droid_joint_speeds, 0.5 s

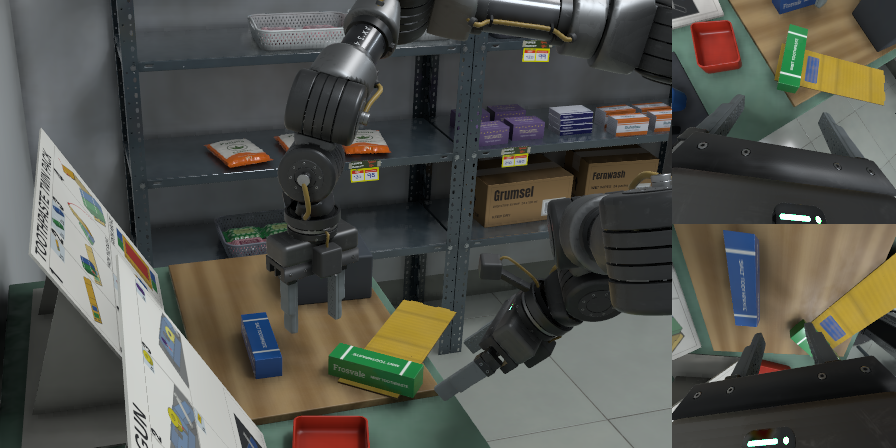R joints 101 27 -122 85 -63 13 46, 581 -263 92, -1 1 -100, -97 -22 1, 56. L joints 87 -5 -114 112 -48 -50 149, 435 -120 73, 47 -48 -74, -71 -70 0, 104. Torso joints 764. Base. Camera 919 712 699, -32 -85 -42, -94 35 2

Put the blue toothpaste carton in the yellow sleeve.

[-0.05, -0.07, -0.08, -0.58, -0.03, 0.23, 0.09, 0.49, 0.00, 0.00, 0.00, 0.00, 0.00, 0.00, 0.01, 0.05, 0.000, 0.000, 0.000, 0.000]
